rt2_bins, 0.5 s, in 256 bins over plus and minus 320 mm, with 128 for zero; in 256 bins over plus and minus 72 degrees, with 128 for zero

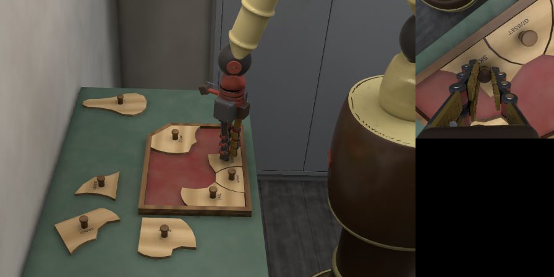R 478 24 53, 1 0 -100, 42 91 1, 17. Base. Camera 421 1281 1017, 7 -80 -59, -99 -11 4

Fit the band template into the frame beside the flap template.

0 128 128 128 129 128 127 138 128 128 128
